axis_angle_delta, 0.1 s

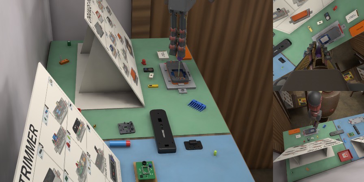R 380 -344 926, -1 1 -100, -69 -73 0, 14. Base. Camera 839 571 1418, -29 -80 -53, -94 33 2

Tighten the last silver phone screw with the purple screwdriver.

position: 0.2 0.3 -0.1; rotation: 0.00 -0.02 1.00 32.0; gripper: 0.5
base: 0.0 0.0 0.0
